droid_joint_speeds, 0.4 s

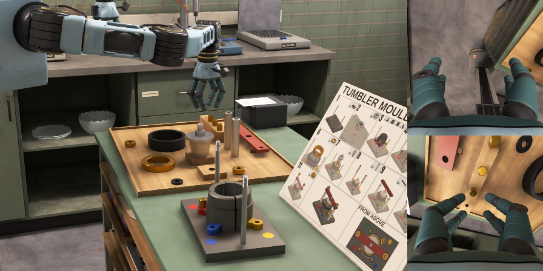R joints 79 34 -80 68 -100 90 36, 579 -226 92, -1 0 -100, -100 5 1, 32, tips 18 -24 131, 19 24 131, -19 23 131, -19 -24 131. L joints 101 37 -84 101 -79 100 -24, 453 115 247, 0 0 -100, 0 -100 0, 112, tips 19 66 131, 19 -66 131, -19 -66 131, -19 66 131. Torso joints 776. Base. Camera -589 -1473 576, 64 69 -32, 74 -68 1

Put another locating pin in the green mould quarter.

[0.00, -0.01, 0.00, -0.02, 0.00, 0.00, -0.01, 0.71, 0.000, 0.000, 0.000, 0.000, 0.000, 0.000, 0.000, 0.000, 0.000, 0.000, 0.000, 0.000, 0.00, 0.00, 0.00, 0.00, 0.00, 0.00, 0.00, 0.00, 0.000, 0.000, 0.000, 0.000, 0.000, 0.000, 0.000, 0.000, 0.000, 0.000, 0.000, 0.000, 0.000, 0.000, 0.000, 0.000]
